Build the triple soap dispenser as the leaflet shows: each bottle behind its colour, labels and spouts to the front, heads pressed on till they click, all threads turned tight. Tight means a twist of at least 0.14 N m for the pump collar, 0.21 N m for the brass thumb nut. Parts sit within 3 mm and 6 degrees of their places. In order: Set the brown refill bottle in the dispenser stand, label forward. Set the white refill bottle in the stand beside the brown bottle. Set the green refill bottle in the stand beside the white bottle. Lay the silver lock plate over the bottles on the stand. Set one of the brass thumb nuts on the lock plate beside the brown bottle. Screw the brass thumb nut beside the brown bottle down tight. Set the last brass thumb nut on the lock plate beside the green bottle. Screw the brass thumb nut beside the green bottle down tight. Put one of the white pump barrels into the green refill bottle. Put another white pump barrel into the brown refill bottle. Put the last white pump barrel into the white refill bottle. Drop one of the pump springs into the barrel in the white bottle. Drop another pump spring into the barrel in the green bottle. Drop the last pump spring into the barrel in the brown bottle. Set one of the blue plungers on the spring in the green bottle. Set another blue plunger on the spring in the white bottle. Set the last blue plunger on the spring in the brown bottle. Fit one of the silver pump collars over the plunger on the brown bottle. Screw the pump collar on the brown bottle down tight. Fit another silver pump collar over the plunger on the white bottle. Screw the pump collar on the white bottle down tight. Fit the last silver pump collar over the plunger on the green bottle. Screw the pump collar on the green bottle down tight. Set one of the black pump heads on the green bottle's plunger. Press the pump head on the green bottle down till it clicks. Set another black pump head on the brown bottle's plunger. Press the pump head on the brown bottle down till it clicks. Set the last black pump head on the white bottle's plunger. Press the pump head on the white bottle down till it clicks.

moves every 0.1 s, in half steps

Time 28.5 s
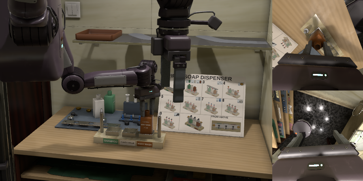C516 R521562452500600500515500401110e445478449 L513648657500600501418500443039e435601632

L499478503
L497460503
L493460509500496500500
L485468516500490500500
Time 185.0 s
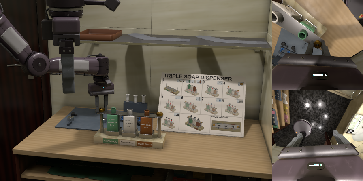C516 R469551430500600500517500401110e394468426 L461647668500600500403500474027e402579610

L499500503500604500500
L499500503500604500500
L499500503500602500500
L499500503500604500500
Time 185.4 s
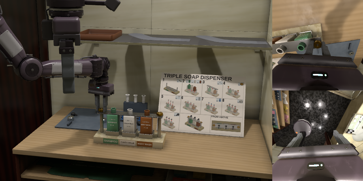C516 R469551430500600500517500401110e394468426 L461647668500600500414500552027e396583610

L501500502500604500500
L501500502500602500500
L501500502499602498500
L501498502499604498500
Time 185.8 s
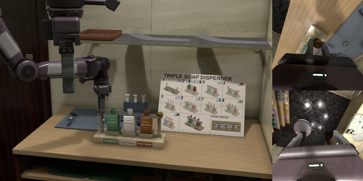C516 R469551430500600500517500401110e394468426 L461647668500600500478500598027e391585611

L501498502499604498500
L501498502499602498500
L500500500499602498500
L500500500499604498500
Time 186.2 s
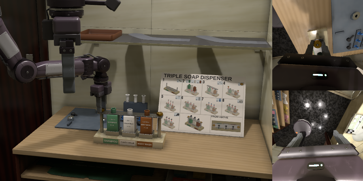C516 R469551430500600500517500401110e394468426 L461647668500600500554500584027e390586612

L498500501500606500500
L497498503500598500500
L498498505499562498500
hold
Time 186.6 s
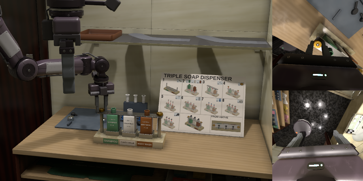C516 R469551430500600500516500401110e394468425 L461647667500600499595500532027e390584615

hold
hold
L499498503502512499490
L499498503502524499500
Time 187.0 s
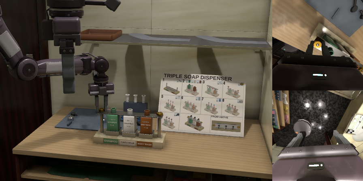C516 R469551430500600500517500401110e394468426 L461647668500600500596500527027e390584616

L499498503499518498500
hold
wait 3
L500498500500500500510
hold
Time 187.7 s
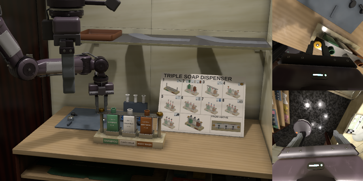C516 R469551430500600500517500401110e394468426 L461647668500600499598500520026e390584616

hold
hold
hold
L496500499
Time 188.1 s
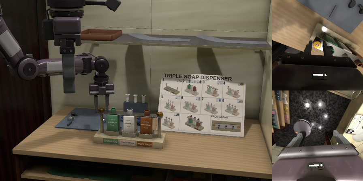C516 R469551430500600500517500401110e394468426 L461647668500600499598500520036e390584616

L496500499500476500500
L496500499500434500500
L497498499500428500500
L499498498500464500500
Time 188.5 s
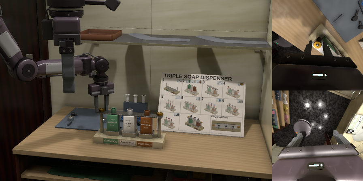C516 R469551430500600500517500401110e393468426 L461647668500600499585500553036e390585614

hold
hold
L496498501502500499500
L496498501
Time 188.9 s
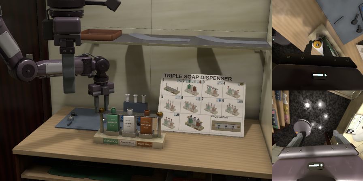C516 R469551430500600500517500401110e394468425 L461647668500600500582500557036e389585614

hold
hold
hold
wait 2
L498482501
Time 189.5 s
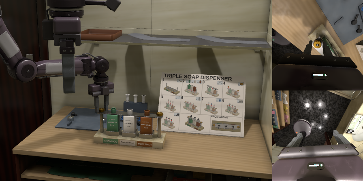C516 R469551430500600500517500401110e394468425 L461646668500600500582500557036e389585614

L498464501
L500460506507502495500
L504462516516502490500
L505464524522504485500
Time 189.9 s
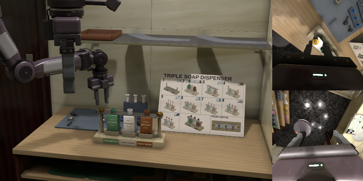C516 R469551430500600500517500401110e393468425 L462638670506599509583490555036e387586613

L505466530526504484503
L505468532528504483500
L505468532530506483500
L507470531530506483500
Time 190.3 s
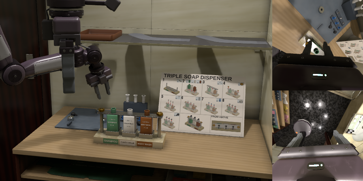C516 R469551430500600500517500401110e394468426 L464631677519594530582468547039e377588616

L507470530528504483500
L504470528526504484500e455494529
L503474526524504485500e460490530
L503480520521502488500e468488529
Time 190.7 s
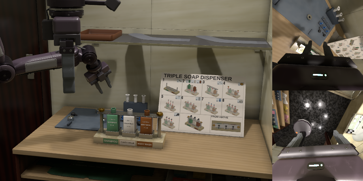C516 R469551430500600500517500401110e394468426 L465625683530583547579451537039e366587622

L503486514514502493500e479490525
L500492506507502495500
hold
hold
hold
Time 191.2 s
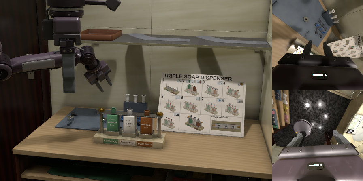C516 R469551431500600500517500401110e394468426 L466624684533580550578447533039e363586625

B503503500
B511511500
B522522499
B531531499
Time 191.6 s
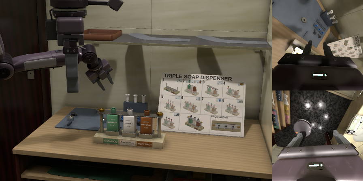C516 R471551434500600501516501401110e398468431 L469622688533579551578446533039e367586631

B537536500
B538537500
B535534500
B527527500
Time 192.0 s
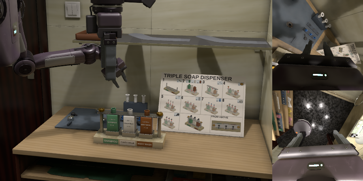C516 R488551456499600499516500401110e411468450 L485625710532580550578447534039e381586649

B516516500
hold
hold
hold
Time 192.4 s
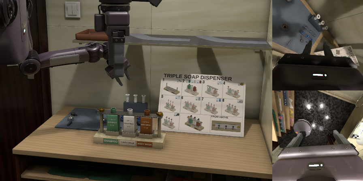C516 R489550459500600500516500401110e413468454 L486623713533580550578447533039e383586653

hold
hold
hold
hold
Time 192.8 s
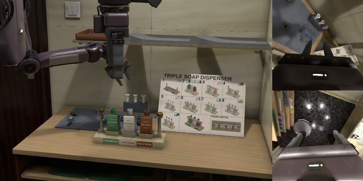C516 R490551459499600500516500401110e415468454 L487624713533580550578447533039e384586654

hold
hold
hold
hold
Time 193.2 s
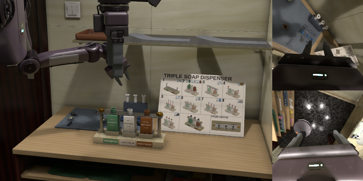C516 R489550459500600500516500401110e414468454 L486623713533580550578447533039e384586654

R501508502e508508504 L501508502e505506502
R501520504e507520502 L501520502e505520502
R499530503e505532502 L498532501e504532501
R496538499e504538501 L498540501e503538501
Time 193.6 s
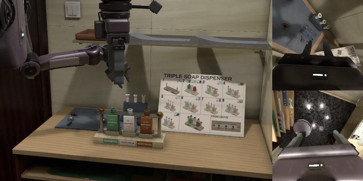C516 R490555459499600500516500401110e415472454 L487628713533580550578447533039e384590654

R495546498e506544498 L496548499e501538504
R496546499e506544498 L496546499e501538504
R496542499e507540502 L497540499e504540501
R498538501e505538502 L500538500e504540501
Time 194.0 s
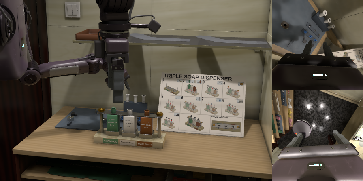C516 R489566459500600500516500401110e415482453 L486638713533580550578447534039e384599654

R498538501e505540502 L500538500e504538501
R498538501e504540501 L498538501e503538501
R496538499e504540501 L498538501e503538501
R496536499e505538502 L498536501e503538501
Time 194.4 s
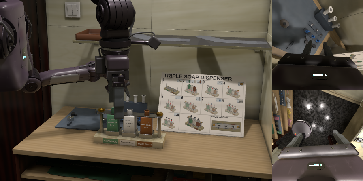C516 R490575459500600500516500401110e415491453 L487648713533580550578447533039e384608654

R498536501e505536502 L497534499e503538501
R498536501e505536502 L497536499e503538501
R497538499e505538502 L498538501e503538501
R496536499e505538502 L498538501e504538501
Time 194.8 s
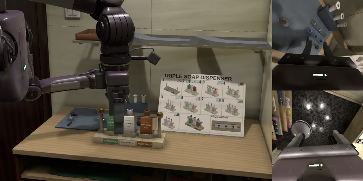C516 R490583459500600500516500401110e415499454 L487656713533580550578447533039e384616654

R496536501e505538502 L498536501e503538501
R498536501e505538502 L497536499e503538501
R498532501e505538502 L498532501e504538501
R497522499e503532508 L498524501e506538500
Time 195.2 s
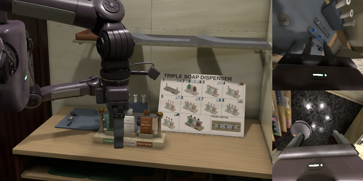C516 R490591459500600500516500401110e415508454 L487664713533580550578447533039e384625654

R497510499 Le504522501
hold
hold
L497502499
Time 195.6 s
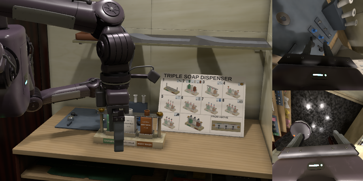C516 R490593459500600500516500401110e414510454 L487665713533580550578447533039e384628654

hold
L498500501
L498496511501500504500
L498490524503500509500
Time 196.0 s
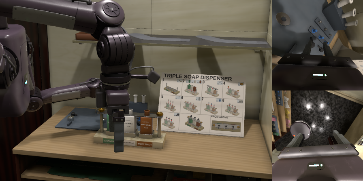C516 R490593459500600500516500401110e414510454 L487665714532580551579448533039e385628654

L500482536508502516500
L501476549510502522500
L502472559512502526500
L502470563512504527500
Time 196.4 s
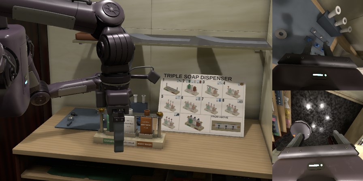C516 R490593459500600500516500401110e414510454 L487661724520580556587459529039e392622662

L500468564511504530500
L500468564511502530500
L500468564511502530500
L500470564511502530500
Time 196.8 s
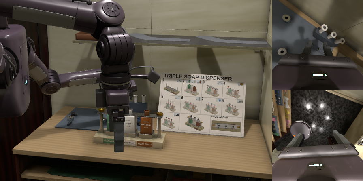C516 R490593459500600500516500401110e414510454 L488654739502578563595478524039e403611671

L501470561510502528500
L501472555509502524500
L499476545508502521500
L499482532506500515500
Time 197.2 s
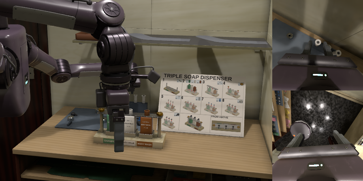C516 R490593459500600500516500401110e414510454 L488649751488572568598496522039e414600674

L498488518503500508500
hold
hold
L497498497500500500500
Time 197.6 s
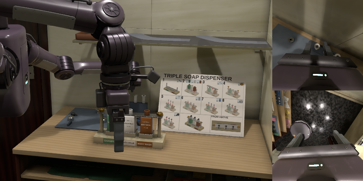C516 R489593459500600500516500401110e414510454 L488647754485571569598500522039e417597674

hold
L499502498
L497510499
L497516499
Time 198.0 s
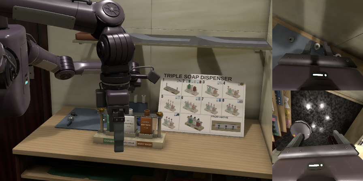C516 R490593459500600500516500401110e414510454 L488649754485571569598500522039e417597674

L496520499
L496516499
L497508499
hold
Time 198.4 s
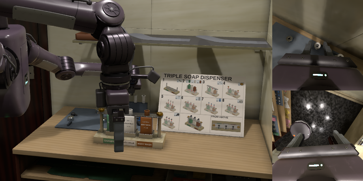C516 R490593459500600500516500401110e414510454 L488652754485571569598500522039e418597673

hold
L497498497500500500482
hold
hold
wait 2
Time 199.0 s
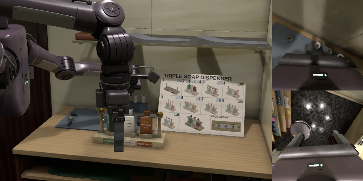C516 R490593459500600500516500401110e414510454 L488652754485571569598500522023e419597673

hold
hold
hold
L496476499
L496454499
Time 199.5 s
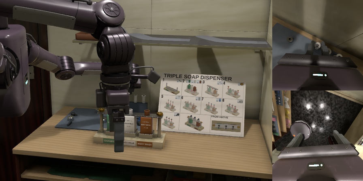C516 R490593459500600500516500401110e414510454 L488650754485571569598500522023e418597674

L497438499
L497432497
L497436497
L497450492500502500500
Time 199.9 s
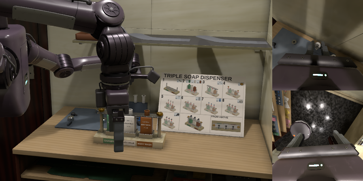C516 R489593459500600500516500401110e414510454 L488636754485571569598500521023e416595676

L494458477500506500500
L490464455500510500500
L485474429498516501500
L480480409498522501500
